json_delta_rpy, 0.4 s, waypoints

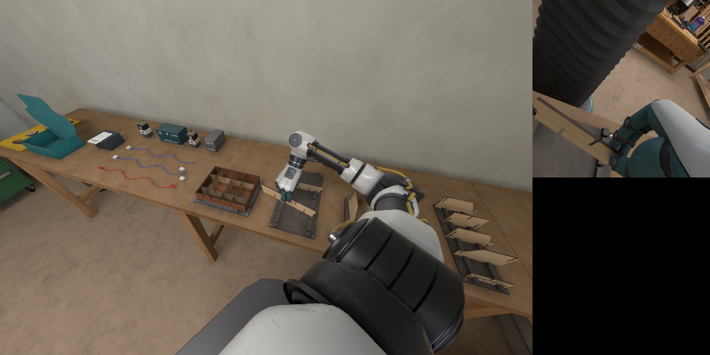R 317 -415 127, 0 1 -100, -25 97 1, 0, tips 15 40 124, 24 54 125, 7 54 125, -10 40 57, -21 40 52. Base. Head -42 46. Camera 50 -60 704, 52 -45 -73, -66 -75 0

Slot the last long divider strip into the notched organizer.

{"arm": {"position": {"x": 63.0, "y": 28.3, "z": -0.5}, "rotation": {"roll": -0.2, "pitch": -0.1, "yaw": -18.6}, "thumb": {"thumb_x": 1.0, "thumb_y": 14.2, "thumb_z": -5.1}, "index": {"index_x": -1.5, "index_y": -6.3, "index_z": -2.6}, "middle": {"middle_x": -1.4, "middle_y": -7.2, "middle_z": -3.7}, "ring": {"ring_x": -0.2, "ring_y": 2.2, "ring_z": -1.1}, "little": {"little_x": -0.1, "little_y": 1.2, "little_z": -1.1}}, "head": {"pan": 0.1, "tilt": 0.0}}
